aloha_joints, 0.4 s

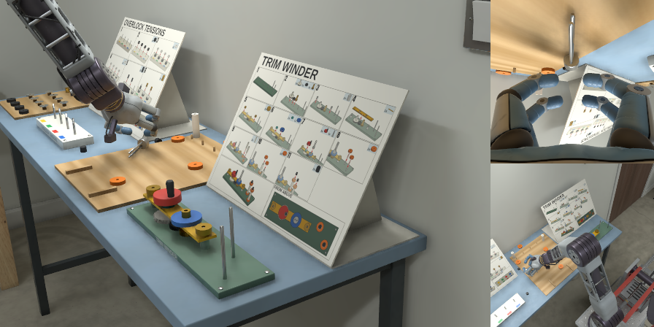R joints 94 23 127 106 35 128, 411 -568 885, 51 -58 -64, 75 66 0, 32, tips 19 -25 130, 18 22 129, -18 22 129, -18 -22 129. Torso joints 300. Base. Camera -1006 -37 1335, 81 -47 -35, -51 -86 -4
[1.642, 0.409, 2.224, 1.858, 0.610, 2.226, 0.25, 0.019, -0.025, 0.130, 0.018, 0.022, 0.129, -0.018, 0.022, 0.129, -0.018, -0.022, 0.129, 0.300, 0.000, 0.000, 0.000]

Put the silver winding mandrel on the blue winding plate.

[1.640, 0.412, 2.223, 1.864, 0.610, 2.221, 0.28, 0.019, -0.027, 0.130, 0.018, 0.025, 0.131, -0.018, 0.026, 0.130, -0.018, -0.026, 0.131, 0.300, 0.000, 0.000, 0.000]
